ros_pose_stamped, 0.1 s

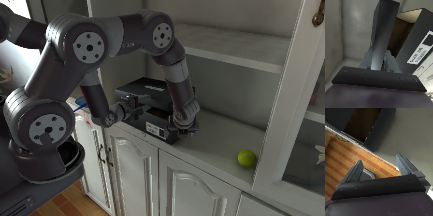R 532 -204 100, 41 35 -84, 63 -78 -2, 94. L 543 -28 178, 99 -2 -15, -15 -10 -98, 35. Camera -90 -604 644, 68 53 -50, 62 -79 0
right_pose: {position: {x: 0.5317, y: -0.2037, z: 0.1004}, orientation: {x: -0.905, y: -0.317, z: -0.264, w: 0.102}}
right_gripper: {position: 0.0940}
left_pose: {position: {x: 0.5433, y: -0.0281, z: 0.1776}, orientation: {x: -0.557, y: 0.513, z: -0.491, w: 0.430}}
left_gripper: {position: 0.0346}

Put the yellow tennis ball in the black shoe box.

right_pose: {position: {x: 0.5388, y: -0.2184, z: 0.1001}, orientation: {x: -0.928, y: -0.241, z: -0.270, w: 0.084}}
left_pose: {position: {x: 0.5444, y: -0.0039, z: 0.2037}, orientation: {x: -0.585, y: 0.475, z: -0.524, w: 0.396}}
left_gripper: {position: 0.0250}
